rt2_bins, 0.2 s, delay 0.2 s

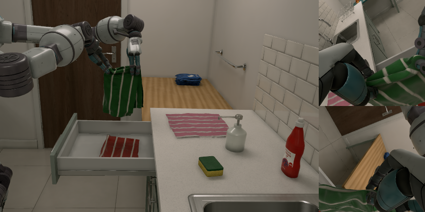R 671 -92 1166, 57 -5 -82, 8 100 0, 0, tips 22 49 151, 29 69 154, 6 69 153. L 803 -102 1162, 4 0 -100, 1 100 0, 1, tips 22 -49 151, 30 -70 154, 6 -70 153. Base. Camera 587 -1569 1503, 22 92 -33, 97 -22 5

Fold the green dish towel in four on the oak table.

0 128 128 128 128 128 128 254 128 128 128 128 128 128 128 128 128 128 128 128 128 128 128 255 128 128 128 128 128 128 128 128 128 136 156 128
